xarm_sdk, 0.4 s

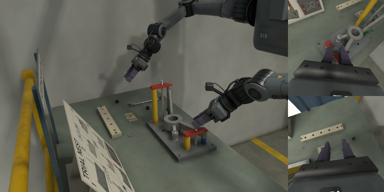R 571 -458 177, 67 -9 -74, -13 -99 0, 38. L 465 17 126, 53 -52 -67, -70 -71 0, 23. Camera 919 677 587, -32 -86 -40, -92 38 -6
right.set_servo_cartesian([571.2, -457.9, 177.5, 179.7, -42.2, -7.0])
right.set_gripper_position(348)
left.set_servo_cartesian([465.2, 17.4, 126.5, -179.6, -47.7, -44.9])
left.set_gripper_position(210)

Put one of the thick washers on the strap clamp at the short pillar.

right.set_servo_cartesian([570.9, -457.6, 177.6, 179.7, -42.2, -7.0])
left.set_servo_cartesian([464.2, 17.5, 110.2, -179.6, -47.7, -44.9])
left.set_gripper_position(0)
